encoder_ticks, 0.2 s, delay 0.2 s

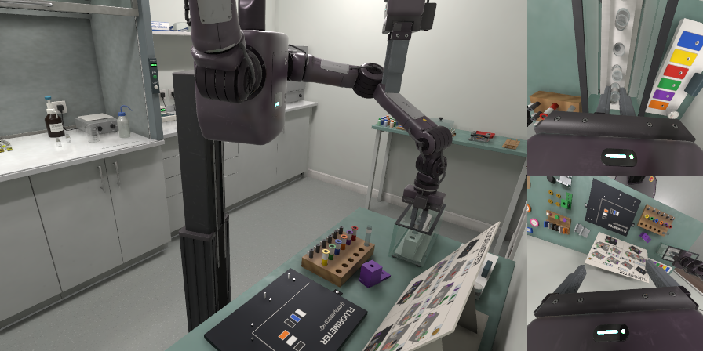R joints -5 146 32 109 -84 59 132, 392 -267 586, 0 0 -100, 0 100 0, 110. L joints 84 15 -120 59 -59 10 28, 571 141 110, 0 0 -100, 94 -35 0, 14. Torso joints 928. Base. Camera 348 -857 639, -26 89 -38, 96 29 2
1996,3713,2417,3285,1091,2721,3550,110,2999,2221,681,2724,1377,2161,2369,14,928,0,0,2048

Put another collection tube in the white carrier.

1996,3713,2417,3284,1091,2721,3549,110,2998,2221,681,2725,1378,2159,2370,29,928,0,0,2048
